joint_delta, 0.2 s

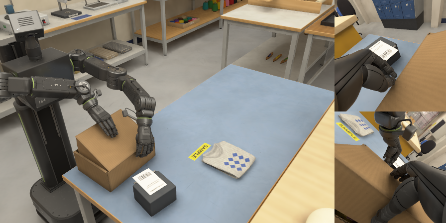R joints 121 18 -118 106 66 -62 97, 550 -8 154, 14 1 -99, 99 2 14, 81, tips 12 -14 102, 17 88 105, 3 90 106, -11 90 102, -24 88 86. L joints 86 5 -79 29 102 -56 -6, 706 7 100, -17 -30 -94, -87 49 0, 0, tips 11 -38 102, 18 -47 106, 3 -48 105, -11 -47 102, -23 -49 91. Torso joints 618. Base. Camera 1403 -579 882, -56 62 -55, 76 65 -4

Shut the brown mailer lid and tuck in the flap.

R491494494487492501500495t500520505i500501499m500500500r500500500l500500500 L497505496514497504510532t513536503i500500499m500500500r500500500l500500500 B500500500
